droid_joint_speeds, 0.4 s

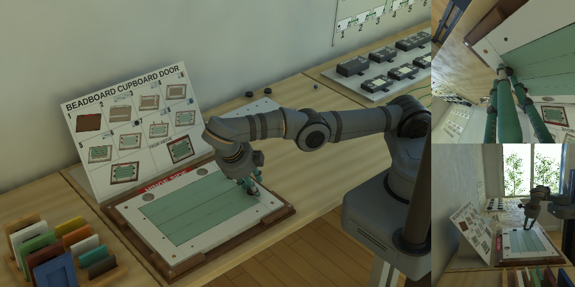R joints 40 -108 80 11 -80 150 173, 410 236 835, 10 -49 -87, -12 86 -50, 37. Torso joints 664. Base. Camera -551 1122 1906, 64 -50 -58, -62 -79 0

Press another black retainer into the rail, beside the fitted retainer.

[0.01, -0.01, -0.04, 0.04, -0.01, 0.01, -0.01, 0.64, 0.000, 0.000, 0.000, 0.000]
